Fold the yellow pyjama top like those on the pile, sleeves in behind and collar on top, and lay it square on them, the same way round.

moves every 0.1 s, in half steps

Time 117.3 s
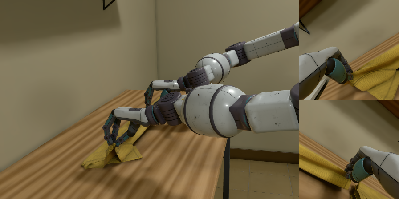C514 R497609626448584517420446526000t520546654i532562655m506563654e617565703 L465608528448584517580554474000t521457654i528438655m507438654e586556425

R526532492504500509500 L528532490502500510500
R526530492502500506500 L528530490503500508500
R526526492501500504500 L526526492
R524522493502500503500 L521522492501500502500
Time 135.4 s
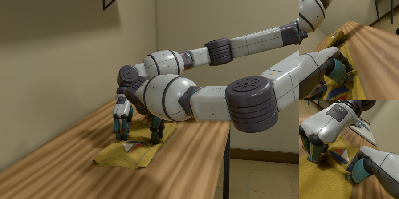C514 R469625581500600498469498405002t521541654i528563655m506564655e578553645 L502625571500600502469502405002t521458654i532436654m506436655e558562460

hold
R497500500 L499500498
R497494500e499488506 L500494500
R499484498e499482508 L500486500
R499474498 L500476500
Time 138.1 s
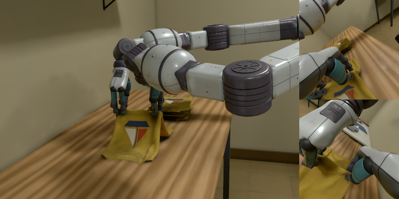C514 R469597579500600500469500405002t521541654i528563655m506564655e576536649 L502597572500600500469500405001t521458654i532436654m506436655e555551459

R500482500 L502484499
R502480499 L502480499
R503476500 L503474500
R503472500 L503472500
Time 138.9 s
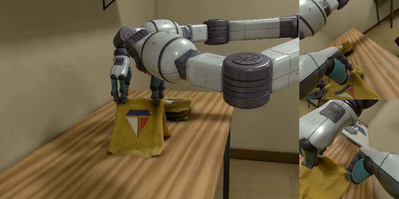C514 R470585579500600500469500405002t521541654i528563655m506564655e576531652 L503585572499600500469500405001t521458654i532436654m506436655e554546458

R507456503e504470512 L507456503
R507458503 L508458504
R506458505 L508458504499498498500
R508460504500498500500 L509458506
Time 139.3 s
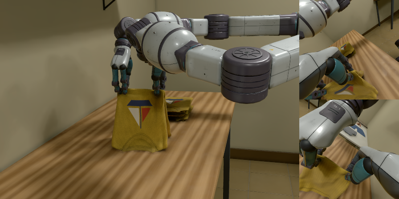C514 R471576580500600500469500405002t521541654i528563655m506564655e577525654 L505575573500600500469500405001t521458654i532436654m506436655e553542459

R510458508 L510458508
R512456511 L512458511
R513454515 L515456514
R517456517e509472523 L517456520e493478507
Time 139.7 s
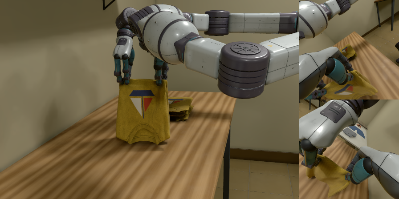C514 R474566582500600500469500405002t521541654i528563655m506564655e578521658 L508566575500600500469500405001t521458654i532436654m506436655e552539460

R518462519e511472526 L518460522
R518464522500498500500 L517464525500498500500
R517472525 L517472525
R516478526 L517478527
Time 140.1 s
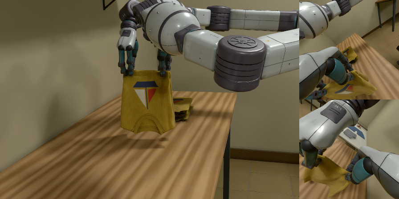C514 R478559587499600500470500405002t521541654i528563655m506564655e581516664 L511559580500600500470500404001t521458654i532436654m506436655e550536463

R516484530 L516484530
R517486532 L519486533
R519488538499498498500 L521488537502498499500
R522490538e516492533 L521488541
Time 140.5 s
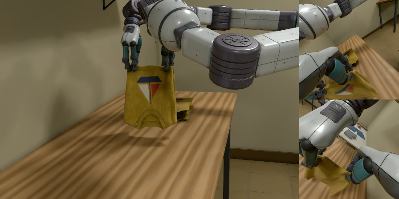C514 R482557594500600499471499404002t521541654i528563655m506564655e584516671 L515556588500600500471500404001t521458654i532436654m506436655e548535467

R520492542 L520492542
R520492542 L521494544e486490529
R518498543 L520498542
R517498542 L518498543
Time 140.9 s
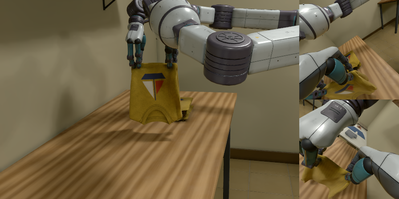C514 R486556603500600499471499404002t521541654i528563655m506564655e589515679 L520555597500600500471500404001t521458654i532436654m506436655e545534473

R516498540502498499500 L515500543
R516500540 L514500541
R514500537e517498525 L515500538
R512500535e521496527 L514500534500498500500
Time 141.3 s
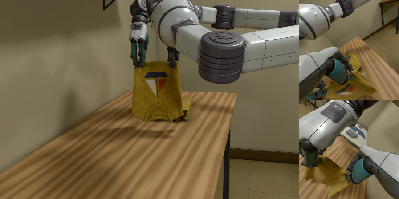C514 R489556612500600500472500404002t521541654i528563655m506564655e592516685 L523555606501600500471500404001t521458654i532436654m506436655e543534479

R512498531e514498520 L512498531
R511500529e517502520 L510500528
R507500524 L507498524501500502500
R507502520 L509502520
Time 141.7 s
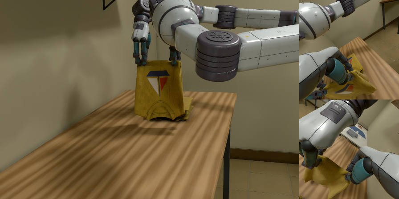C514 R491556617500600500472500404002t521541654i528563655m506564655e595516690 L525555611500600500472500404001t521458654i532436654m506436655e541534484

R505498514 L506498515
R504498509 L504500509
R502500506 L502500506
hold
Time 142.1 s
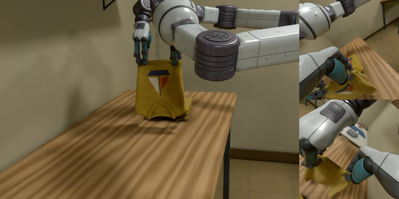C514 R492555620500600500472500404002t521541654i528563655m506564655e597516691 L526555614500600500472500404001t521458654i532436654m506436655e541534486

L500500500
hold
hold
hold
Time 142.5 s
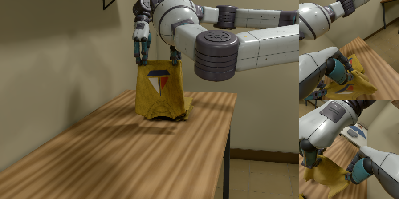C514 R492555619500600500472500404002t521541654i528563655m506564655e596516691 L525555613500600500472500404001t521458654i532436654m506436655e541534486

hold
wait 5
R502504503 L502502503
R502508506 L502506506
R502510510 L502512510e499500506
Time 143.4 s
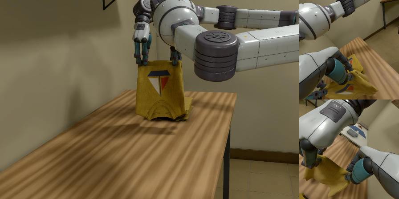C514 R492557620500600500472500404002t521541654i528563655m506564655e597517691 L526556614500600500472500404001t521458654i532436654m506436655e541534487

R505512514 L505514514e499500508
R507516517 L507516517e496500512
R508520521 L507518520
R507522524 L506520523
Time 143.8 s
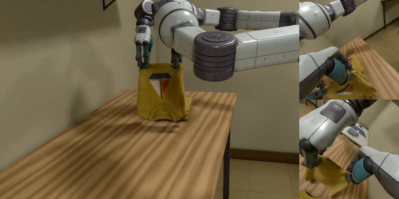C514 R494560624500600500472500404002t521541654i528563655m506564655e599519694 L527560618500600500472500404001t521458654i532436654m506436655e540534489

R508520526 L508522526
R511524529e515508519 L512526531
R511524534e519508521 L512524535
R512522538e523512523 L512522538
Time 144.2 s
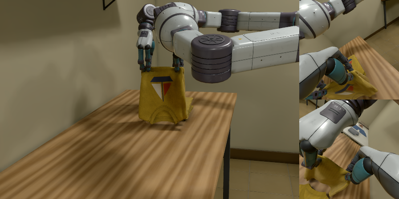C514 R496565631500600500472500404002t521541654i528563655m506564655e602521698 L529565625500600500472500404001t521458654i532436654m506436655e539537494

R513522540498500501500e518514522 L513522540
R513522542e524514524 L513522540498500501500
R513518540497500500500e523514523 L514518541
R514516541497500500500e526514523 L514516541497500502500
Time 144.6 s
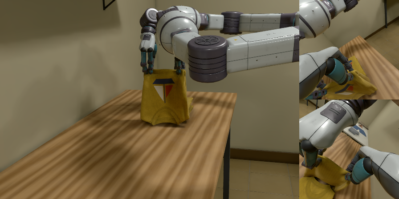C514 R498569639500600498472498404002t521541654i528563655m506564655e607524703 L532569633500600499472499404001t521458654i532436654m506436655e538538501

R514518541496500501500e526516523 L514518541
R513518542 L513518542497500502500
R513522540496500501500 L513524540496500501500
R513524540496500501500 L512524538496500501500
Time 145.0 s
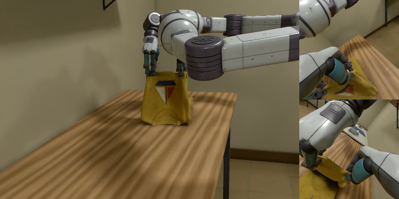C514 R501574648499600495472495404002t521541654i528563655m506564655e612528707 L535574642499600496472496404001t521458654i532436654m506436655e538539510

R513526540494500502500 L512524538494500502500
R512526538494500502500 L513524540495500503500
R513524540492500503500e523516518 L515526538495500503500
R512528538492500503500 L512528538492500503500
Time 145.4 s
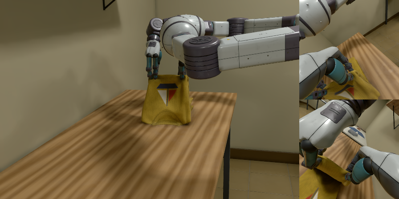C514 R504579656497599490472490405002t521541654i528563655m506564655e617532711 L537579650497600491472491404001t521458654i532436654m506436655e537539519

R512528538492500503500 L511526536492500503500e501494546
R511530536491500501500 L512528538494500502500e502494545
R512528538491500501500 L511530536494500502500
R511526536491500504500 L510530535492500503500
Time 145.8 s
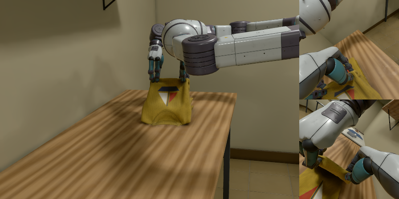C514 R506585664495599484472483406002t521541654i528563655m506564655e622537714 L540585658496599486472485405001t521458654i532436654m506436655e538539529

R511532534490500502500 L511532534492500503500
R510532535490500502500 L512530535492500503500
R511532536490500502500 L510532535492500503500
R510534535491500504500 L509534533492500503500
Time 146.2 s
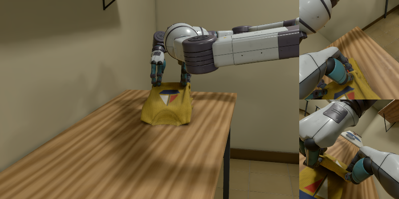C514 R508592671493597476472475407002t521542654i528563655m506565655e626544716 L542592665495598480473479406001t521458654i532436654m506436655e540540540

R510532535491500504500e513520505 L511534534492500503500
R511532534490500502500e513516505 L511532534492500503500
R512532535490500502500i501479491m500489494 L510530535493500505500
R511534536491500501500 L510530535492500503500
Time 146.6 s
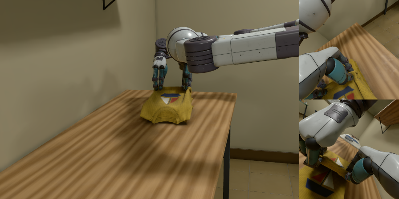C514 R511599678491595469473467409002t521542654i528563655m506565655e629548717 L544599672493596474473473408001t521458654i532437654m506436655e542541550

R508530536491500504500 L510528535492500503500
R507526531491500504500 L510528532492500503500e516496547
R511526529491500501500 L508526529492500503500
R508520526494500502500 L508520526493500505500
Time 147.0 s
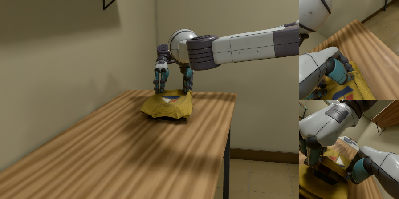C514 R512604684489592462474461412002t520542654i528563655m505564655e630553717 L546605678491594468474467409001t521458654i532437654m506436655e546541560

R509520523494500502500 L508520521495500503500m501512494
R507514520494500502500 L505514518497500502500
R504514517496500501500 L504512517497500502500
R502510513 L505510514497500502500
